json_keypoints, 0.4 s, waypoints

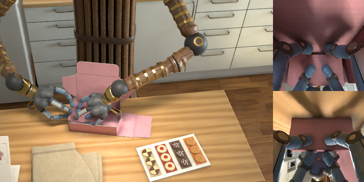R 585 -103 933, 2 83 -56, -70 41 59, 40, tips 0 -32 178, 33 0 178, 0 27 178, -26 0 178. L 586 -31 884, -1 -62 -79, 72 54 -43, 45, tips 0 31 179, 30 0 179, -9 -33 179, -33 -9 179. Base. Camera 1837 226 2365, -70 0 -71, -5 100 5
{"right": {"points": [582.5, -202.4, 999.4, 605.8, -114.9, 915.2, 564.0, -90.4, 950.4], "thumb": [0.0, -32.5, 178.3], "index": [32.5, -0.2, 178.0], "middle": [0.0, 27.0, 178.0], "ring": [-26.0, 0.2, 178.1]}, "left": {"points": [587.3, 42.7, 978.4, 609.3, -14.1, 870.1, 562.4, -48.7, 898.0], "thumb": [0.0, 31.1, 179.0], "index": [30.3, 0.4, 178.9], "middle": [-9.4, -33.1, 179.4], "ring": [-33.3, -9.4, 179.4]}, "base": [0.0, 0.0, 0.000]}

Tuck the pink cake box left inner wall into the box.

{"right": {"points": [581.5, -216.4, 975.5, 605.2, -113.2, 912.0, 565.2, -96.8, 949.7], "thumb": [0.0, -25.1, 179.0], "index": [25.9, -0.2, 178.8], "middle": [0.0, 31.4, 179.1], "ring": [-29.7, 0.2, 179.4]}, "left": {"points": [587.4, 42.4, 976.6, 608.9, -13.8, 867.9, 562.2, -48.5, 895.8], "thumb": [0.0, 33.2, 179.9], "index": [29.3, 0.4, 178.9], "middle": [0.2, -30.3, 178.4], "ring": [-31.7, -5.1, 179.4]}, "base": [0.0, 0.0, -0.001]}
